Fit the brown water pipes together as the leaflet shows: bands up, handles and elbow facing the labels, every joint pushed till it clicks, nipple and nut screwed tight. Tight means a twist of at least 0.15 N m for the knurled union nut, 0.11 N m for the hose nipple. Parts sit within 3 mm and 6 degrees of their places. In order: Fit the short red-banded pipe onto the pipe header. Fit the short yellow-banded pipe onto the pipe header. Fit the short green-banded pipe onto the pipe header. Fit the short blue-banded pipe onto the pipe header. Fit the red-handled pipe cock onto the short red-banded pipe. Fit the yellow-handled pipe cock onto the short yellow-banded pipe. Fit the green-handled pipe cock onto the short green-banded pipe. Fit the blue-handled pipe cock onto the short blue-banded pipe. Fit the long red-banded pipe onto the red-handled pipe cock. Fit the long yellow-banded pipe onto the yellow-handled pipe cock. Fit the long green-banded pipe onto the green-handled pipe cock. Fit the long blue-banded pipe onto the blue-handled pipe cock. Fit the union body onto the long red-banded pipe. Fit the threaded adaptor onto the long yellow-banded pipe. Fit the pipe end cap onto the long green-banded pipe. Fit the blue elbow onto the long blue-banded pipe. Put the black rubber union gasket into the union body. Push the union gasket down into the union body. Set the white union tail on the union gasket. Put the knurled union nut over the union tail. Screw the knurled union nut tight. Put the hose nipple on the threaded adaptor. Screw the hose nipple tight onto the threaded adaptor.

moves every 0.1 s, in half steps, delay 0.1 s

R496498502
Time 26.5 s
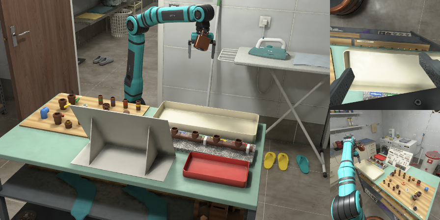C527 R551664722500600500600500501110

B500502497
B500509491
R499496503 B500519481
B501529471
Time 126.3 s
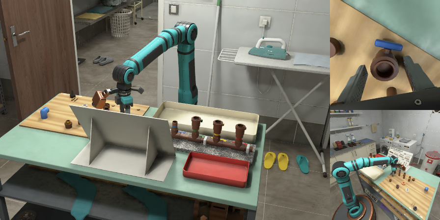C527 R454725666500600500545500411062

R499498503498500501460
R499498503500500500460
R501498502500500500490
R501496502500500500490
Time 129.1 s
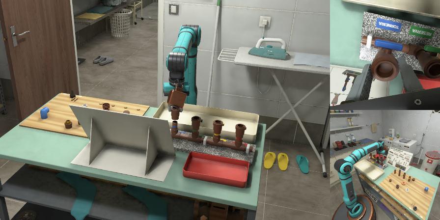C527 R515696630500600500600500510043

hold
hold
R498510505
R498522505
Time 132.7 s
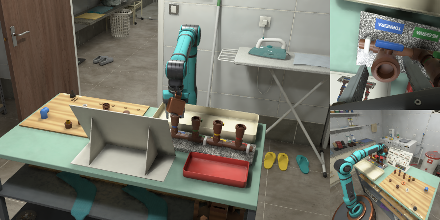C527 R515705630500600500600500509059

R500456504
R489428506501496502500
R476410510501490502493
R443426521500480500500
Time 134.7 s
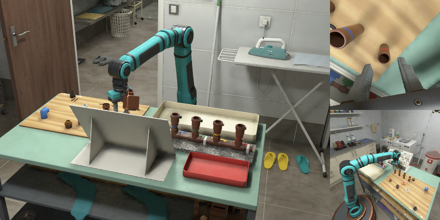C527 R450714651500600500582500558043

hold
hold
R500512500
R500528500500498500500
R500548500
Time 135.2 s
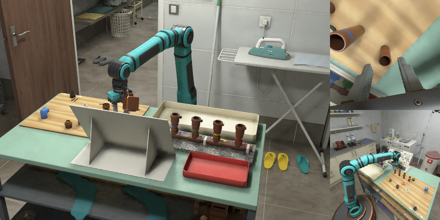C527 R450715651500600500582500558043

R500558500
R501558502
R501548502
R501530502
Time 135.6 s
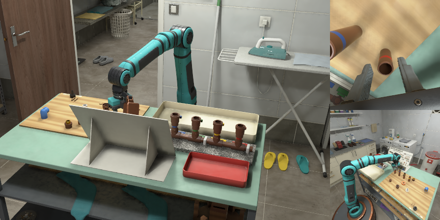C527 R450724651500600500581500558043

R499514503
hold
R499500503500500500460
R501498502500500500460
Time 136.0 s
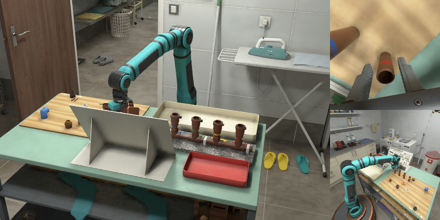C527 R450727651500600500581500558043

R501498502500500500463
hold
R501494502
R502478504
R509460504498502501500
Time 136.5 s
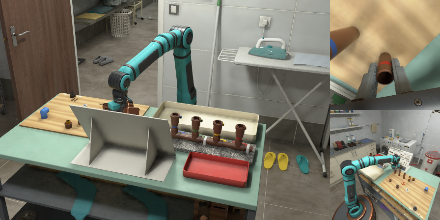C527 R450727651500600500581500558024

R536440508498506501500
R568430514500510500500
R603432520500512500500
R624442525500512500500
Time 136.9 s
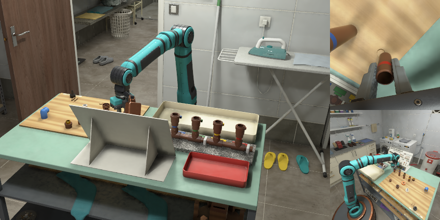C527 R456719652500600500583500556024

R637454525499512498500
R643460522499514498500
R645460514499516498500
R645460505499516498500
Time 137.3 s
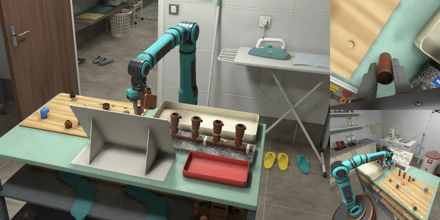C527 R478711656499600500587501549024

R645458492499514498500
R645458483501514497500
R644456472499514498500
R640456465499514498500
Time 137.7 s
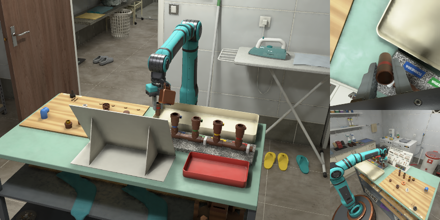C527 R501705654499600500591501542024

R638456457499514498500
R635456452499512498500
R636456445500512500500
R634456441500512500500
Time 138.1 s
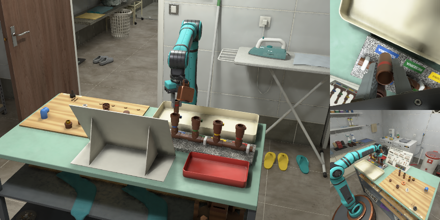C527 R522698648499600500594501535024

R632458438499514498500
R630460434501514497500
R628462429499514498500
R627466424499514498500
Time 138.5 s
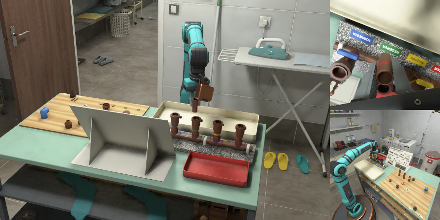C527 R543692638499600500596501528024

R625468419499514498500
R622470418499514498500
R619474413499514498500
R616478410500514500500
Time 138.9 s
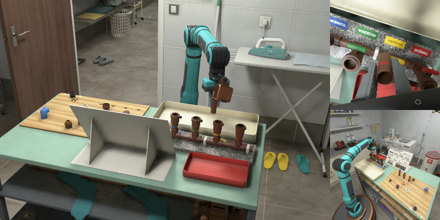C527 R563687624500600500598500521024

R611486410500512500500
R602494415500512500500
R581506435499510498500
R556514455499510498500
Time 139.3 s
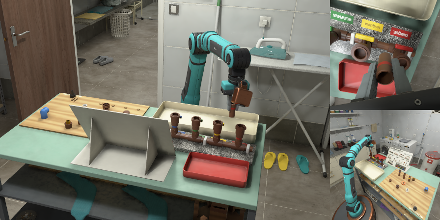C527 R580685610499600500599501514024

R531514477
hold
hold
R501498502
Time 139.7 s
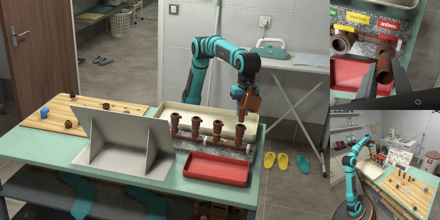C527 R586688606500600500599500510024

hold
hold
R499510503
R499522503
R499532503
